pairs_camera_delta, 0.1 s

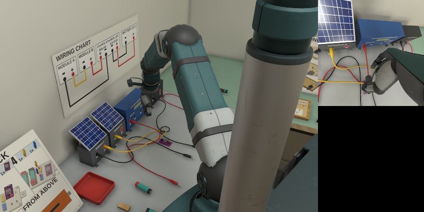R -47 46 1212, 8 99 7, -18 -5 98, 14, tips 17 26 107, 17 67 108, 6 44 74. Base. Camera 811, 0 -84 -54

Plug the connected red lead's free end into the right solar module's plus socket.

position x=+12 y=+18 z=-31 rotation rx=-5.7 ry=-16.2 rz=-14.6 grip=+1 thumb thumb_x=+0 thumb_y=-1 thumb_z=+0 index index_x=+0 index_y=+0 index_z=+0 middle middle_x=+0 middle_y=+0 middle_z=+0 | base forward=+0 left=+0 turn_left=+0.0
